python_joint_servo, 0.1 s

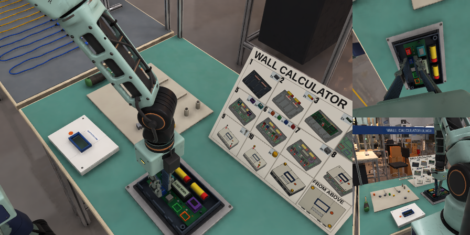R joints 11 37 -22 116 26 32 38, 405 -212 53, 0 1 -100, 100 0 0, 17. Torso joints 424. Base. Camera 140 -582 790, 44 52 -73, 76 -65 0
arm.servo_j([0.200, 0.649, -0.383, 2.030, 0.460, 0.550, 0.662])
arm.gripper.move(0.017)
torso.move(0.424)
base.move(0.000, 0.000, 0.000)

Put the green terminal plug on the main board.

arm.servo_j([0.175, 0.611, -0.406, 2.033, 0.436, 0.585, 0.679])
arm.gripper.move(0.023)
